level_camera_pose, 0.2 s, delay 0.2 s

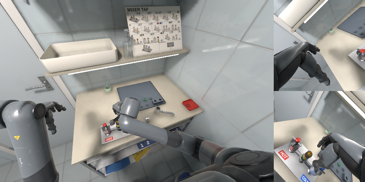R -102 516 336, -3 100 3, -56 -4 82, 50, tips 17 13 123, 27 80 124, 6 80 125, -13 40 67. L -367 410 249, 0 100 0, 26 0 -96, 96, tips 17 13 122, 29 -106 123, 6 -107 125, -18 -107 121. Base. Camera 681, 0 68 73, 100 0 0
R474629334497600503444496582050t500500500i500500500m500500500r500500500 L408602312500600500526500404096t500500500i500500500m500500500r500500500 B500500500

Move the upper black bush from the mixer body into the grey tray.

R470630332498600503444497583050i500501500r500500499
